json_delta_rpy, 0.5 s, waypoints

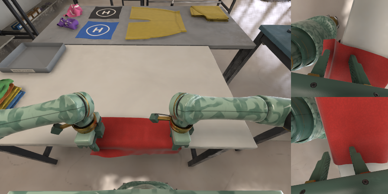R 307 -111 18, -13 0 -99, 99 1 -13, 42. L 303 185 19, -16 -1 -99, 99 2 -16, 42. Base. Head 0 54. Camera 158 0 516, 59 0 -81, 0 -100 0

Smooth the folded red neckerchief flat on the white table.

{"right": {"position": {"x": -4.6, "y": -0.1, "z": -1.3}, "rotation": {"roll": 0.0, "pitch": 0.7, "yaw": 0.8}}, "left": {"position": {"x": -9.5, "y": 0.0, "z": 0.2}, "rotation": {"roll": 0.0, "pitch": 0.0, "yaw": 0.7}}, "base": {"forward": -0.1, "left": 0.0, "turn_left": 0.0}}
